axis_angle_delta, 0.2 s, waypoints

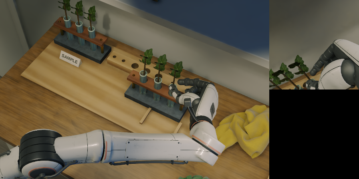R 590 -540 168, 53 72 -44, 80 -61 -3, 3, tips 21 49 176, 22 85 179, 9 61 105, -14 57 94, -30 55 84. Camera -172 -603 1194, 56 15 -81, 26 -97 0

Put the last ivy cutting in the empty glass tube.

position: -2.6 -1.7 1.0; rotation: 0.82 -0.57 -0.10 0.1; gripper: 0.9; thumb: 0.0 -0.7 0.0; index: 0.0 0.6 -0.1; middle: 0.0 0.0 0.0; ring: 0.0 0.0 0.0; little: 0.0 0.0 0.0
